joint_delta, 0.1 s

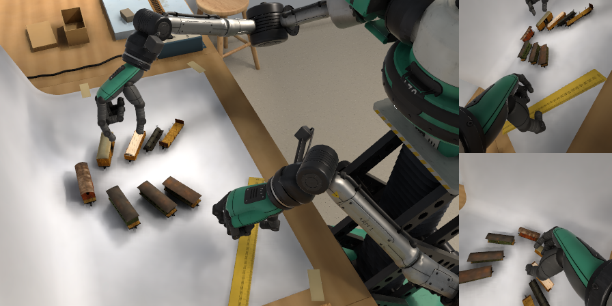R joints 54 39 -30 85 60 -70 30, 634 -202 94, -1 44 -90, 100 0 -1, 26, tips 15 19 124, 15 75 125, 6 43 74, -10 40 66, -22 39 60. L joints 35 27 -34 120 32 -88 20, 470 64 33, -1 0 -100, -88 47 1, 29, tips 16 -17 107, 16 -77 108, 6 -43 75, -10 -40 67, -22 -39 59. Torso joints 255. Camera 669 494 723, -25 -65 -72, -94 35 1

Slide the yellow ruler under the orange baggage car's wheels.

R500500500500500500500501i499500500m500500499r500500499l500500500 L493503499499499508497500t500500500i500500500m500500500r500500500l500500500
